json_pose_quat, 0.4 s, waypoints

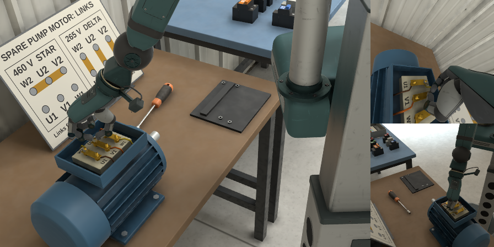R 31 588 210, 9 2 -100, -16 99 0, 1, tips 18 34 107, 19 54 107, 6 45 64. Base. Camera -720 336 868, 77 5 -64, 1 -100 -6
{"arm": {"position": [0.031, 0.588, 0.210], "rotation": [0.047, -0.078, 0.996, 0.005], "gripper": 0.001, "thumb": [0.018, 0.034, 0.107], "index": [0.019, 0.054, 0.107], "middle": [0.006, 0.045, 0.064]}, "base": [0.000, 0.000, 0.000]}

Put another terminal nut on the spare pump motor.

{"arm": {"position": [0.031, 0.586, 0.208], "rotation": [-0.019, 0.017, 1.000, 0.004], "gripper": 0.000, "thumb": [0.019, 0.038, 0.105], "index": [0.020, 0.051, 0.106], "middle": [0.006, 0.044, 0.065]}, "base": [0.000, 0.000, 0.001]}
